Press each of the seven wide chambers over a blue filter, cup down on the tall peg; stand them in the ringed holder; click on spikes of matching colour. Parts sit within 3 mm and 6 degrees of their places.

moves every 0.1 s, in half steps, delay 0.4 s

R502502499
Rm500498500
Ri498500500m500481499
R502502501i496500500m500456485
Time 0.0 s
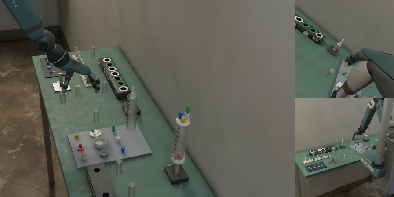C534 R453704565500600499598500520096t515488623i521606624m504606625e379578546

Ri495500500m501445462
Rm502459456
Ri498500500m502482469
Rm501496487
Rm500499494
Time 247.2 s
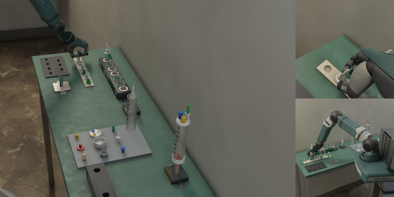C534 R433738687492598516588500547000t518535607i519555608m506544574e378614631

R514440492499502498500m500500497
R531422483499504498500m500500497
R550424470499510498500t501505499m500500497
R567436458501514498500i501495498m500500497
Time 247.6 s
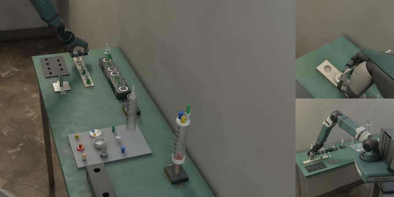C534 R433737687492598516588500547000t518536605i519555607m506544571e377613630

R580454451501514498500
R585468447501516498500m500500497
R588484444499516498500
R592496441499516498500
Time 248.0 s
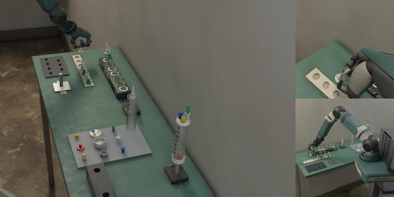C534 R437724685493599516589499545000t518536605i519554607m506544568e375603625

R592506441501514498500m500501499
R588514442501514496500
R570522454501512498500
R551524465499508498500
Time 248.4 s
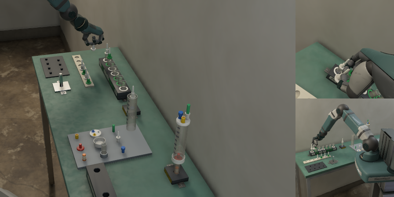C534 R456715674497598518594497534000t518536606i520554608m506544564e380602618

R526518482
R510508493
hold
hold
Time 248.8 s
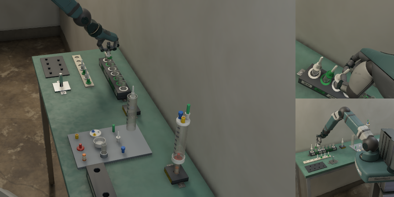C534 R473717663500598518597496524000t518536606i520554608m506545563e387609613

R500506500498496499500
R500512500495492497500
R500516500495492497500
R500518500
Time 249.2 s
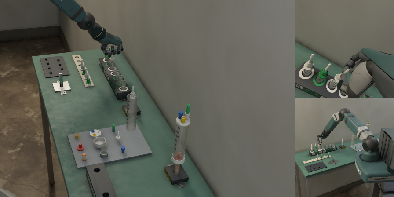C534 R476719660501598518597495523000t518536606i520554608m506545563e389612612

R500520500
R500520500
R501514502
R500512500500500500500
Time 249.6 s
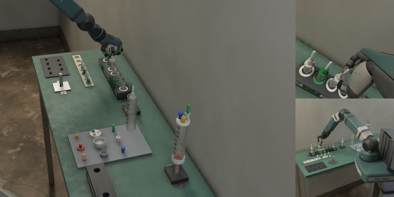C534 R476720660502599515596494527000t518536606i520554608m506545563e389613613

hold
hold
R500504500t500503499i500496498
R501500502t500501499i500499499
